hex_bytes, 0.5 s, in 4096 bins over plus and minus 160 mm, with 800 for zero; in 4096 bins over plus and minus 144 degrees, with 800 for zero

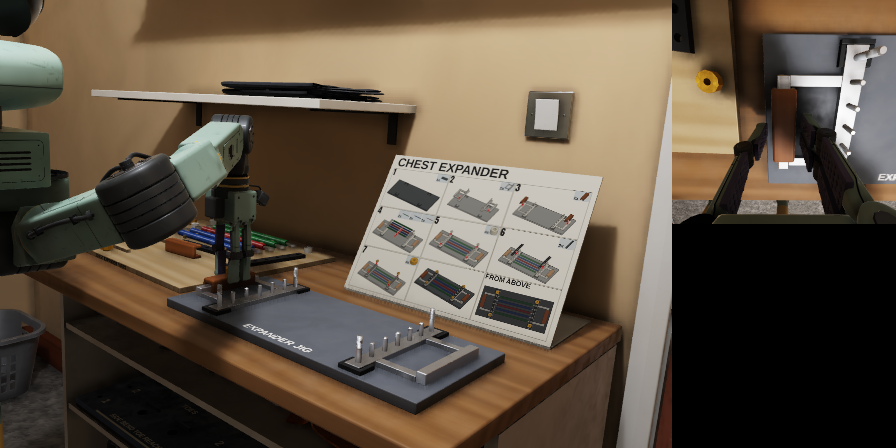R -180 299 1090, 0 100 0, 75 0 -66, 41. Base. Camera 354, 1 19 98, 100 -5 0

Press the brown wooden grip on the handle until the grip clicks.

7FC7FE792800800800E37800800800
